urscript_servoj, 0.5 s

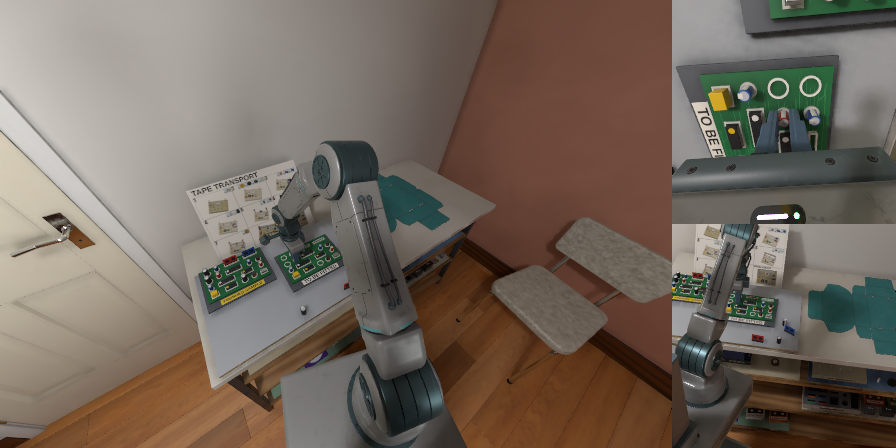R joints -1 42 19 103 -20 38 -77, 554 135 48, 1 0 -100, 95 32 1, 12. Torso joints 512. Base. Camera -1 127 728, 70 -19 -69, -27 -96 0
servoj([-0.0213, 0.7259, 0.3287, 1.8040, -0.3562, 0.6641, -1.3417])
rq_move(228)
set_torso([0.512])
set_base([0.000, 0.000, 0.0000])

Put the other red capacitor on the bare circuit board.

servoj([-0.0200, 0.7275, 0.3295, 1.8075, -0.3563, 0.6627, -1.3418])
rq_move(254)
set_torso([0.510])
set_base([0.000, 0.000, 0.0002])
